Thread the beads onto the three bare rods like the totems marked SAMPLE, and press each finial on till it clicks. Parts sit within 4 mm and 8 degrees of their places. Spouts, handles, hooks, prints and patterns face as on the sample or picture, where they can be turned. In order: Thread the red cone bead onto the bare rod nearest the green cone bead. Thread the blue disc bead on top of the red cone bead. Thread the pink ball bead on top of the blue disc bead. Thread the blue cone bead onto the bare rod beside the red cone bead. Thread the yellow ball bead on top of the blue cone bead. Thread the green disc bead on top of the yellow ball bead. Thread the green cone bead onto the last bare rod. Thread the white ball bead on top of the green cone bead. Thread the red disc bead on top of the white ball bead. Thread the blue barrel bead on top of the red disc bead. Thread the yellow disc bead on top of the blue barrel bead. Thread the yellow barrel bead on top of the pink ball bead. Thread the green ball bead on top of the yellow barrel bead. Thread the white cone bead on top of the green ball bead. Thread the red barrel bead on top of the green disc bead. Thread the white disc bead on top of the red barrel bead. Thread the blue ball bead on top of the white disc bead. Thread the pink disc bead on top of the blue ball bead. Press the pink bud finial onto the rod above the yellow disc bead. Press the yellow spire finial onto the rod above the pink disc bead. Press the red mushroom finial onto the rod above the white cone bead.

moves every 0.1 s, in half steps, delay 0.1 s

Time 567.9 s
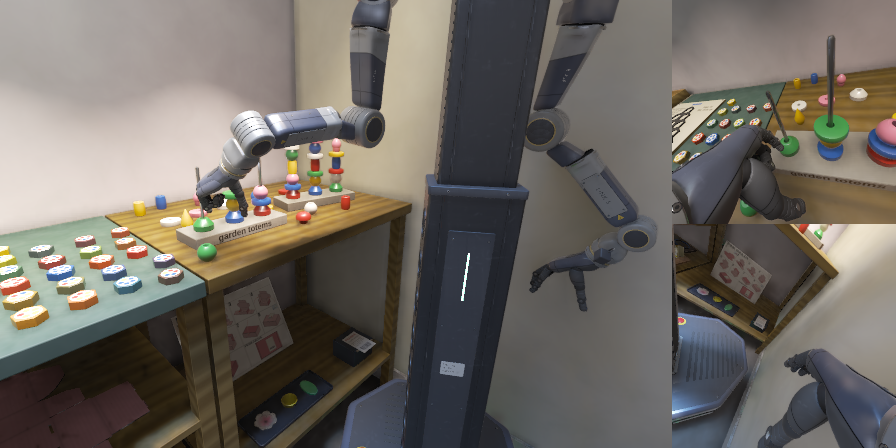C518 R643616449500600500438500578096t515488623i521606624m504606625r487607622l472604602e619512459 L436560448505593536598503479050t515498624i515409625m507457574r490459562l479461558e513513472

L598502542507532496500r500500502
L591506553507532496500r500500502
L582508561508532494500r500500502
L570510565508530494500
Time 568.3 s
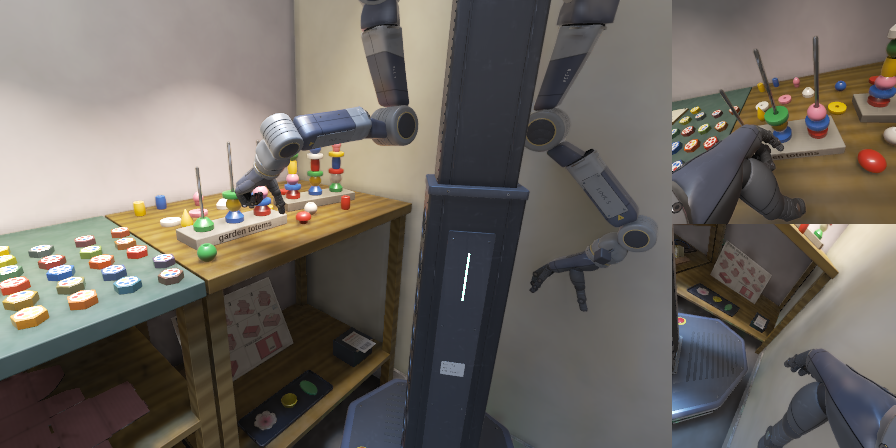C518 R643616449500600500438500578096t515488623i521606624m504606625r487607622l472604602e619512459 L457561458516591538590502456050t515498624i515409625m507456574r490459565l478461560e532512467

L560508571507528496500
L551508580506528495500
L543510591506528494500
L535510598506528494500
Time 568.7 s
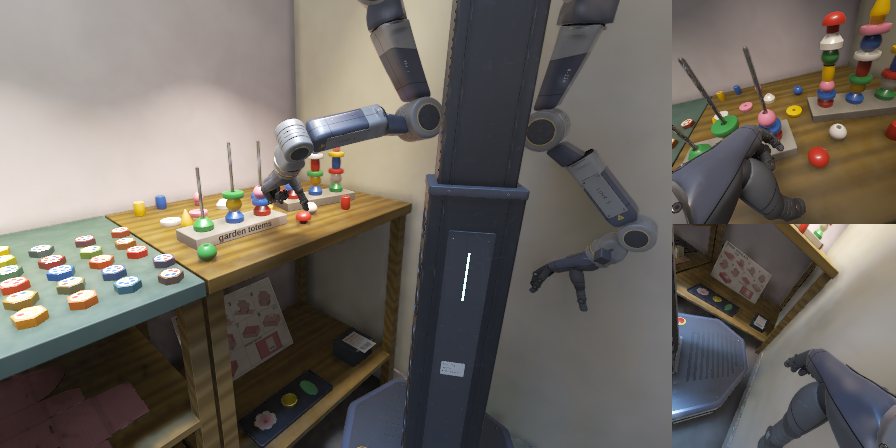C518 R643616449500600500438500578096t515488623i521606624m504606625r487607622l472604602e619512459 L471562475528589537578501438050t515498624i515409625m507456574r490460566l478461560e546508461

L527508602506526495500e504496487
L520510606504524495500
L513510607504522495500
L510512597503516497500
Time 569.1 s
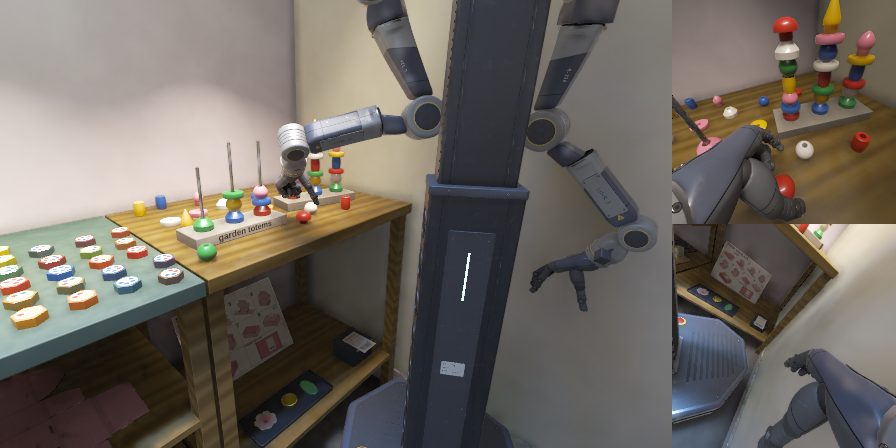C518 R643616449500600500438500578096t515488623i521606624m504606625r487607622l472604602e619512459 L477565498539586533565500424050t515498624i515409625m507456574r490459566l478461560e547507457

L506512583502508499500
L504516556
L499518529
L499512510
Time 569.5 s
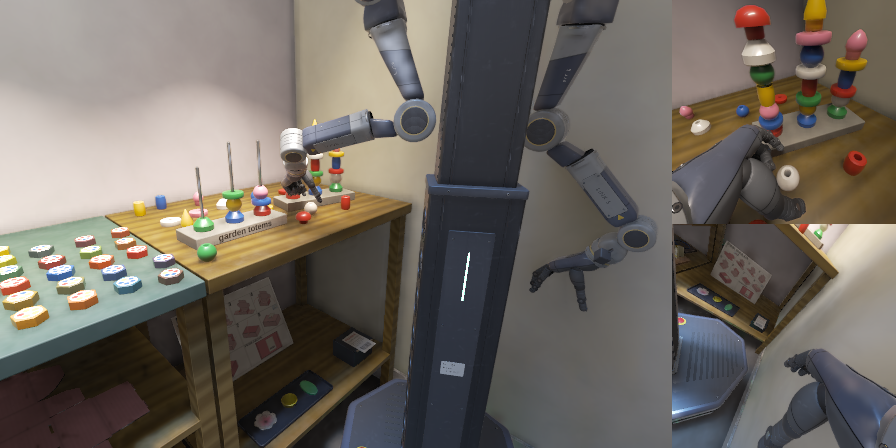C518 R643616449500600500438500578096t515488623i521606624m504606625r487607622l472604602e619512459 L479568513542585531560500420050t515498624i515409625m507456574r490459566l478461560e543509455

L499502502
hold
hold
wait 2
L499520498t500491500i500509500
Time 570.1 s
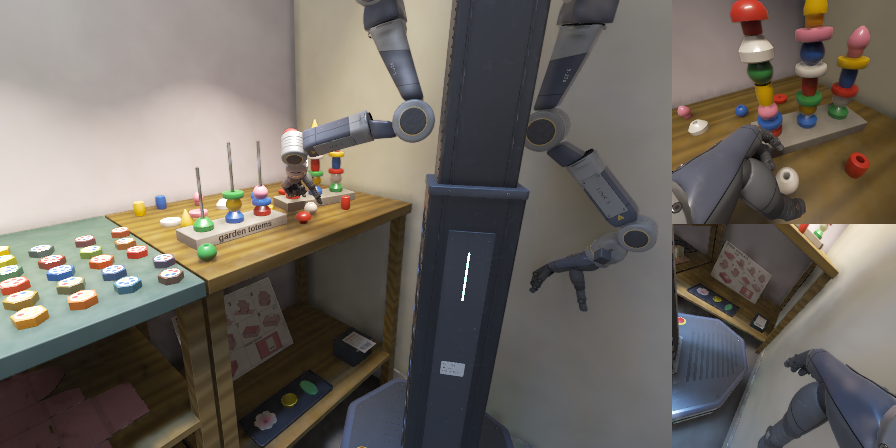C518 R643616449500600500438500578096t515488623i521606624m504606625r487607622l472604602e619512459 L479569514542585532560500420050t515498624i515409625m507456574r490459566l478461560e542509455

L497538497501502498500t500488500i500513500
L497538497t500488500i500513500
L497526497500500500500t500489500i500512500
L499514498t500490500i500512500
